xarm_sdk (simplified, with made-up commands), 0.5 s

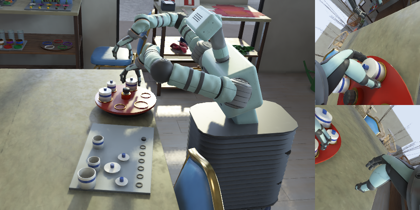R 558 -333 150, 0 0 -100, 100 9 0, 57, tips 13 4 105, 17 74 105, 3 74 105. L 525 -165 83, 0 0 -100, -86 51 0, 69, tips 13 2 104, 18 -79 105, 3 -80 105. Base. Camera 675 1303 765, -17 -86 -48, -99 16 7
right.set_servo_cartesian([558.0, -333.3, 150.5, 179.9, 0.0, 95.1])
right.set_gripper_position(603)
right.move_thumb(13.2, 4.3, 104.5)
right.move_index(17.5, 74.3, 105.4)
right.move_middle(3.1, 73.8, 105.0)
left.set_servo_cartesian([525.2, -165.2, 82.8, 180.0, 0.2, -120.8])
left.set_gripper_position(725)
left.move_thumb(12.6, 1.7, 104.5)
left.move_index(17.7, -79.4, 105.4)
left.move_middle(3.5, -79.8, 105.4)
base.move(0.0, 0.0, 0.0)

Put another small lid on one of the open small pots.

right.set_gripper_position(605)
right.move_thumb(13.2, 3.6, 104.5)
right.move_index(17.4, 74.1, 105.4)
right.move_middle(3.1, 74.1, 105.0)
left.set_servo_cartesian([530.3, -134.3, 125.8, 179.9, 0.2, -120.1])
left.set_gripper_position(715)
left.move_thumb(12.6, 0.0, 104.5)
left.move_index(17.6, -79.3, 105.3)
left.move_middle(3.5, -78.9, 105.3)
